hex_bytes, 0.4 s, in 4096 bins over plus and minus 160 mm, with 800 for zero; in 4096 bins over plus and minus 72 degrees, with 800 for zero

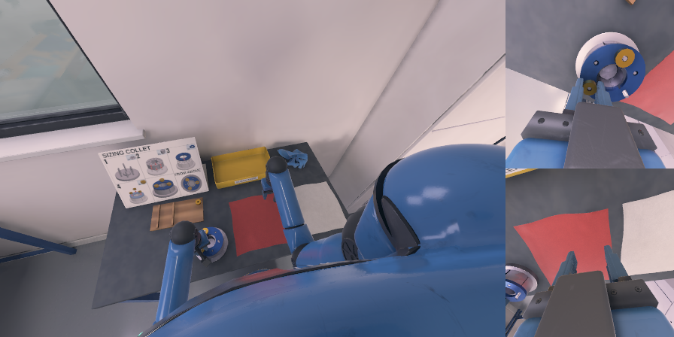R 86 759 396, -1 100 0, 97 1 24, 54. L -210 793 166, 0 100 1, 85 0 52, 26. Base. Camera 876, 0 81 58, 100 0 0

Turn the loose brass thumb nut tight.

8008008008008008006D78008008008027FD90CC50800800800
